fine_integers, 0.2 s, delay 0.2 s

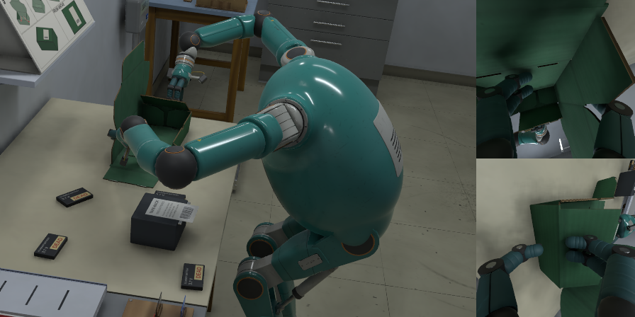R 465 -119 67, -3 69 -73, -6 72 69, 31, tips 0 -26 130, 12 21 128, -12 22 128. L 518 111 38, 31 -74 -60, 94 16 29, 72, tips 0 46 146, 12 -44 146, -12 -44 147. Base. Camera -104 1819 972, 15 -87 -46, -97 -23 11
46517,-11915,6694,1057,-29077,-11598,3076,0,-2635,12969,1152,2126,12761,-1151,2176,12775,51778,11107,3750,15708,16090,-4469,7247,0,4566,14565,1152,-4369,14619,-1151,-4413,14663,0,0,0

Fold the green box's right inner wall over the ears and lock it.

46204,-10448,6506,1177,-30979,-5253,3686,0,-2644,12986,1151,2816,13249,-1151,2770,13263,51933,11210,2460,15743,16043,-4208,7504,0,4376,14564,1152,-5269,14819,-1152,-4402,14689,-14,24,3
